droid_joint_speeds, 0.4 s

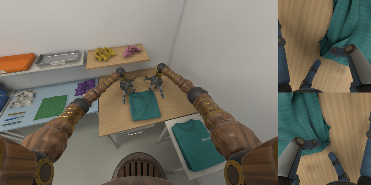R joints 21 58 -73 48 67 -78 73, 825 -147 836, -6 19 -98, 64 -75 -18, 43, tips 0 -31 179, 145 0 158, 0 31 179, -146 0 158. L joints 25 50 -70 65 54 -81 104, 788 102 836, 2 -19 -98, -31 -93 17, 42, tips 0 31 179, 146 0 158, 0 -31 179, -146 0 158. Torso joints 459. Base. Head 0 52. Camera 115 0 1696, 61 0 -79, 0 -100 0

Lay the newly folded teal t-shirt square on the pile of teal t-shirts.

[0.04, -0.01, -0.05, 0.13, -0.11, -0.08, 0.32, 0.75, 0.000, -0.007, 0.000, 0.000, 0.000, 0.000, 0.000, 0.007, 0.000, 0.000, 0.000, 0.000, -0.05, 0.02, 0.00, -0.01, -0.02, -0.12, 0.18, 0.76, 0.000, 0.006, 0.000, 0.000, 0.000, 0.000, 0.000, -0.009, 0.000, 0.000, 0.000, 0.000, 0.000, 0.000, 0.000, 0.000, 0.00, 0.00]
